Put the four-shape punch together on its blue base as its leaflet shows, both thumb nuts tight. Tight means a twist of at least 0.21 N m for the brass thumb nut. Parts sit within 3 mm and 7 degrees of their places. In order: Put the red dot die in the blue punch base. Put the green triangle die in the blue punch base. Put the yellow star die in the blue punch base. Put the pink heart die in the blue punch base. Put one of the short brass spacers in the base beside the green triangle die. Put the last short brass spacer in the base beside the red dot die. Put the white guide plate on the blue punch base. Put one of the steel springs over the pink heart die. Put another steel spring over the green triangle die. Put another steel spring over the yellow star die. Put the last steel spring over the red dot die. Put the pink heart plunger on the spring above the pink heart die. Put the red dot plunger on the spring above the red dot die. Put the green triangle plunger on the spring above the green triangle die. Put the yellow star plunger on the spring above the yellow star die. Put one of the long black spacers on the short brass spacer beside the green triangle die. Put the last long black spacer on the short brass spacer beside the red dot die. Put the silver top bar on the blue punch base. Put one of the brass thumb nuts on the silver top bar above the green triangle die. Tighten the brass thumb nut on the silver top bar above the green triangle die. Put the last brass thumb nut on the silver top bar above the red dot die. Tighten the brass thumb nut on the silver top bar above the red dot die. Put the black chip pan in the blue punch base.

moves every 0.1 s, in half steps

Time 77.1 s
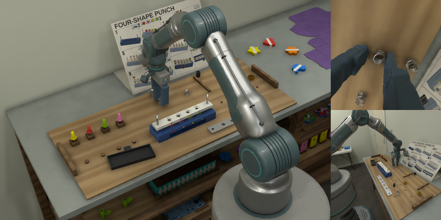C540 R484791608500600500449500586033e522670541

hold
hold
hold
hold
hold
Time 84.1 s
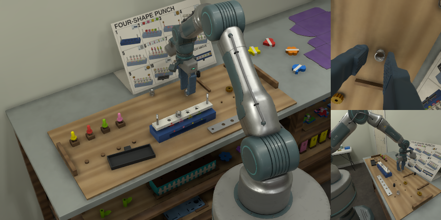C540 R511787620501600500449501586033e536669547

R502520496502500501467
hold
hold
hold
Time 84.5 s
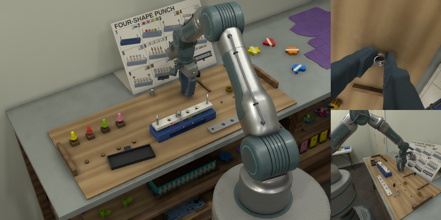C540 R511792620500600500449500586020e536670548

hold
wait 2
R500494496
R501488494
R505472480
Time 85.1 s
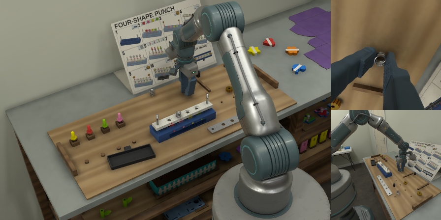C540 R511791620500600500449500586019e536669547

R508458460
R513448426
R520446399
R522444384498500499500
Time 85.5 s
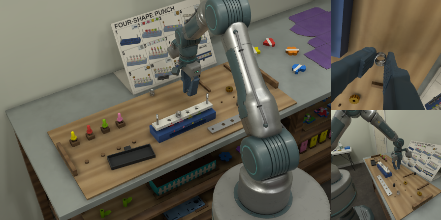C540 R514782606500600501449499586019e539657536

R523446382
R521456390
R520470407
R511494439
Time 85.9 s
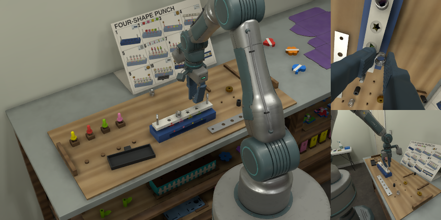C540 R518773586500600501449499586019e543643519

R506514469
R501516489
R502506496
R502498496
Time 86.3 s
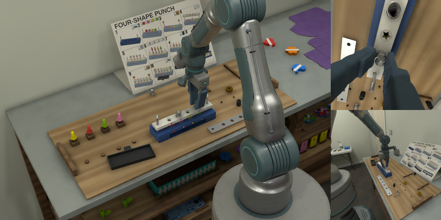C540 R519775580500600500449501586019e543643519

hold
R501498498501500498500
R501502498504500491500
R502504496509500486500
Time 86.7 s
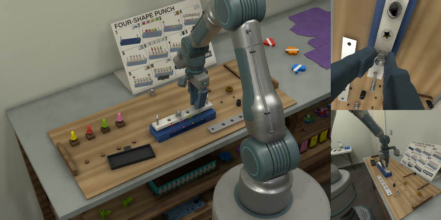C540 R519776580503600501449501586019e543643519

R500506496508500488500
R500504496506500492500
R499504497
R497500496
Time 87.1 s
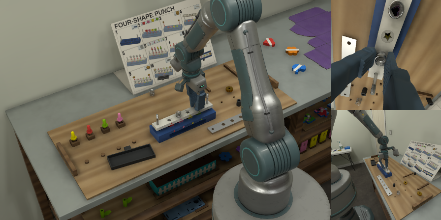C540 R519777580509599505449500586019e540643518

hold
hold
R500500496497500505500
R502500496493500510500
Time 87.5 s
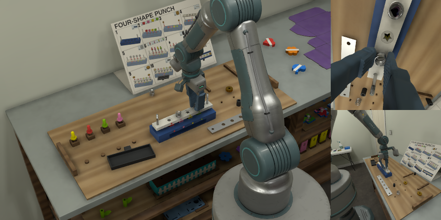C540 R519777580508600504449500586019e541643518

R502502496492500512500
R503502499492502512500
R501502498497500507500
hold
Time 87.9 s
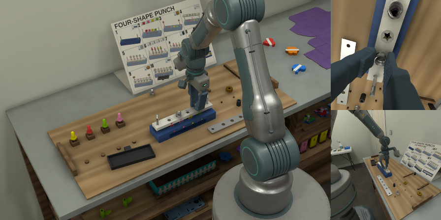C540 R519777580501600499450501586019e543644520

hold
R501494498
R501488498
R501488498
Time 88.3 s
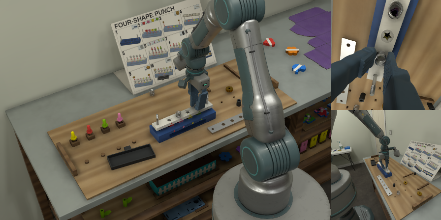C540 R519777580501600500449501586019e543643519

hold
hold
hold
R499498497496500509500
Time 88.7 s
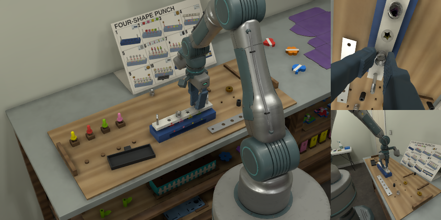C540 R519776580500600499449501586019e543643519

R497500496490500515500
R498502499491500514500
R501504498496500509500
R501502498
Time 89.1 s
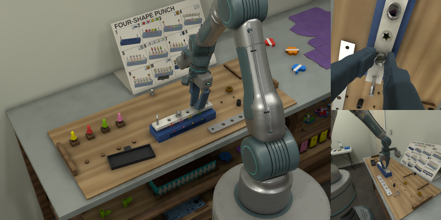C540 R519777580491599494449500586019e545644521

R504500497
R503498499
R503498499
R501500498503500495500
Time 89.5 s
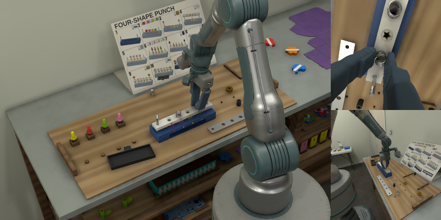C540 R519777580491599495449500586019e546644522

R500500496505500489500
R498500495509500486500
R497498496508500488500
hold
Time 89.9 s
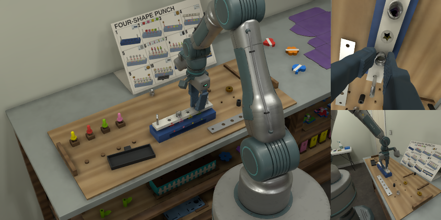C540 R519778580500600499449500586019e543644520

R499498497502500496500
hold
hold
hold
R501498498499500502510
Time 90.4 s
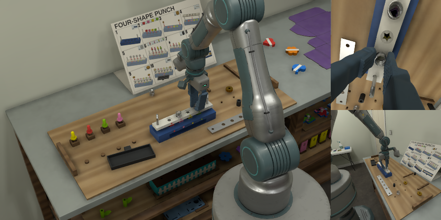C540 R519778580501600500449501586019e543644520

hold
hold
hold
hold
R498496499
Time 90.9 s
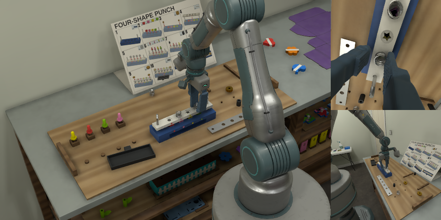C540 R519778580500600499449501586030e543644520

R497492501
R491474505501498498500
R480460515501490498503
R446466543502466501500
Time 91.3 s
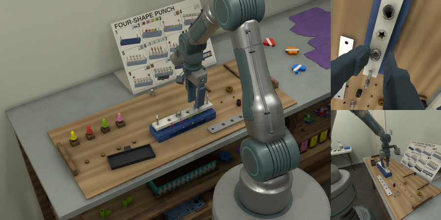C540 R516772583501600500444501583031e543643519

R414488570500440500500
R395506585500418500500
R392512586500404500500
R395512585501398503500
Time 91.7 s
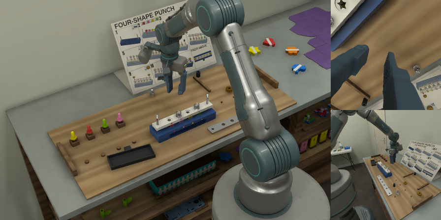C540 R497773599501600499410502544033e532654530

R395514585501400503500
R402522580501414503500
R416534569501430503500
R449544542503456504500
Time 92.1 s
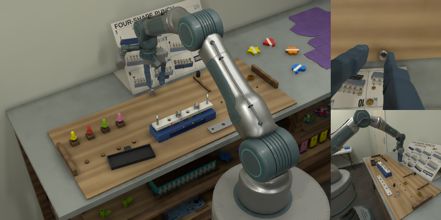C540 R475780617501600499402501478033e520673542

R479544516503480504500
R497526501504494502500
R501508498
hold
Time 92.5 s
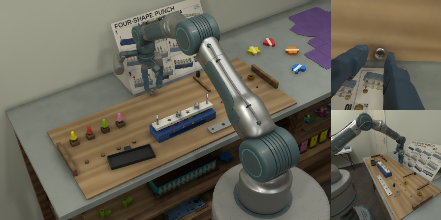C540 R474785618500600500404500473033e518678545

hold
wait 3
R503498499
hold
hold
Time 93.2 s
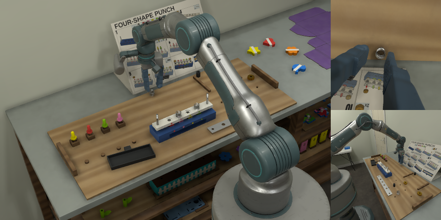C540 R474785619500600500404500473033e518678545

hold
R501514498
R501532498
R501534498
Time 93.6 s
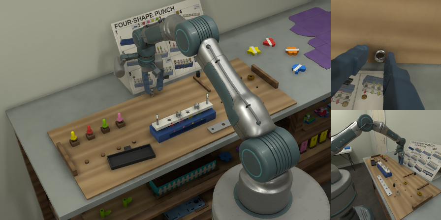C540 R474790619500600500404500473033e517680546

R501520498500500500467
R504506497
hold
hold
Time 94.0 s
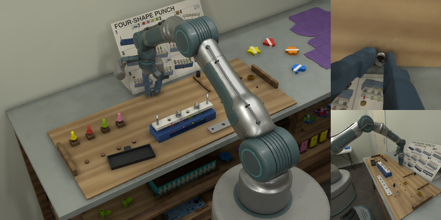C540 R475792619500600500404500473020e517681547

R499498497
hold
hold
R501494498
R503486495
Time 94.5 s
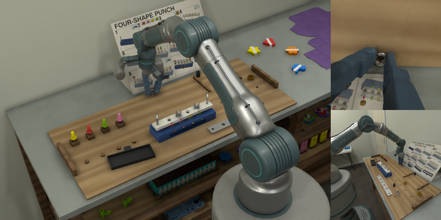C540 R474792619500600500404500473019e517681547

R511470485500506500500
R524456469500518500500
R548450441500542500500
R569452416500568500500
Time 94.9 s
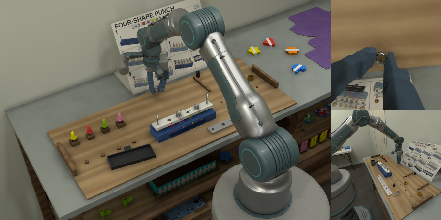C540 R481783610500600500400500495019e521671541

R582456402500586500500
R584460398498596499500
R584460398496600498500
R583462400496596498500
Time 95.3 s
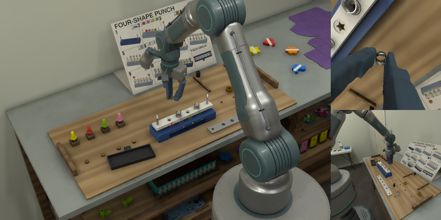C540 R499775589500600500420500560019e532651526

R577470408498580499500
R567482421498562499500
R542504449498538499500
R518522476498516499500
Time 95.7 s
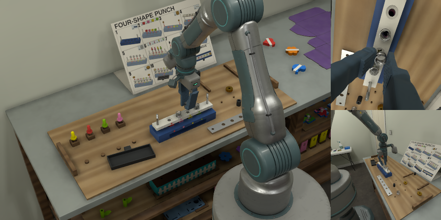C540 R510773575500600500448500586019e540642515

R503522493
R501508498498502499500
hold
hold
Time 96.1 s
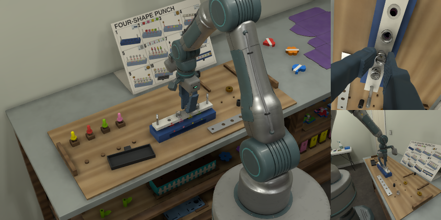C540 R510776575500600499450501586019e540643517

R503500499506500492500
R504502500511500485500
R501504498511500485500
R501504498506500492500
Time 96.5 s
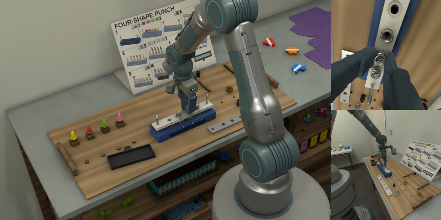C540 R511776575507600505450500586019e538643515

R500504496502500496500
hold
R500498496
R499498497
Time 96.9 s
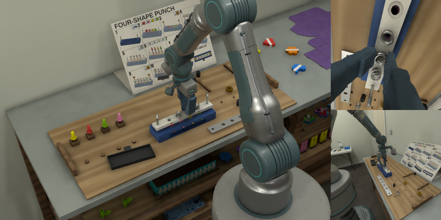C540 R511777575509599505450500586019e537643516

R499498497497500505500
R501500498493500510500
R503500499492500512500
R503500499494500513500
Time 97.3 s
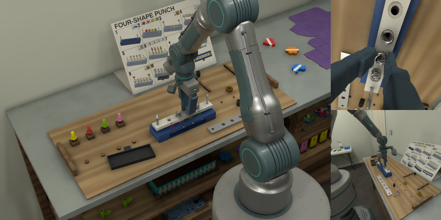C540 R511777575504600501450501586019e538643517

hold
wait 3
R501498498
R501498498500500500510
hold
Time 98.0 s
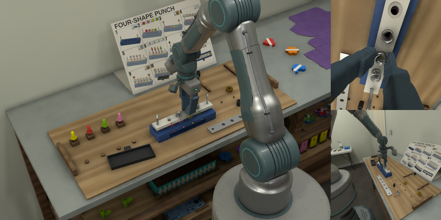C540 R511778575500600500450500586019e539643517

hold
hold
hold
hold
hold
